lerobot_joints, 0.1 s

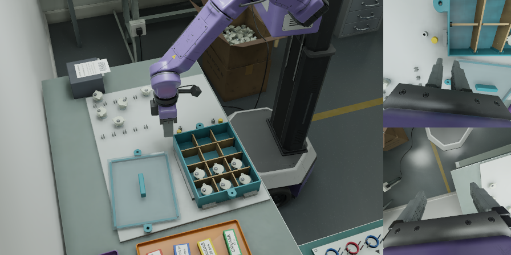R joints 156 28 54 127 -17 -79 91, 330 -75 274, 0 0 -100, 0 100 0, 94. L joints 134 22 -8 88 0 -51 -2, 527 415 86, -1 0 -100, 7 100 0, 22. Torso joints 719. Base. Camera 646 1285 1036, -15 -67 -73, -98 20 1
{"right_j1.pos": 156.2, "right_j2.pos": 28.2, "right_j3.pos": 53.9, "right_j4.pos": 126.5, "right_j5.pos": -16.7, "right_j6.pos": -79.2, "right_j7.pos": 90.5, "right_grip.pos": 100, "left_j1.pos": 133.7, "left_j2.pos": 21.8, "left_j3.pos": -7.6, "left_j4.pos": 87.9, "left_j5.pos": -0.3, "left_j6.pos": -51.0, "left_j7.pos": -1.8, "left_grip.pos": 23, "t1.pos": 719.3, "forward.pos": 0.0, "left.pos": 0.0, "turn_left.pos": 0.0}

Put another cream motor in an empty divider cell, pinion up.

{"right_j1.pos": 156.1, "right_j2.pos": 28.2, "right_j3.pos": 53.9, "right_j4.pos": 126.5, "right_j5.pos": -16.6, "right_j6.pos": -79.2, "right_j7.pos": 90.5, "right_grip.pos": 100, "left_j1.pos": 124.9, "left_j2.pos": 16.9, "left_j3.pos": -0.6, "left_j4.pos": 74.6, "left_j5.pos": 3.4, "left_j6.pos": -57.9, "left_j7.pos": 1.4, "left_grip.pos": 23, "t1.pos": 719.3, "forward.pos": 0.0, "left.pos": 0.0, "turn_left.pos": 0.0}
